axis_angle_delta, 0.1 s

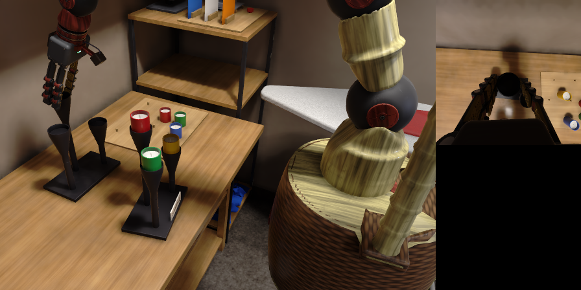R 797 35 271, 37 2 -93, 4 -100 -1, 51. Base. Camera 141 703 728, 25 -78 -57, -94 -34 5

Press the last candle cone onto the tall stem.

position: -0.1 -0.1 -0.2; rotation: -0.02 1.00 -0.03 0.1; gripper: 4.0
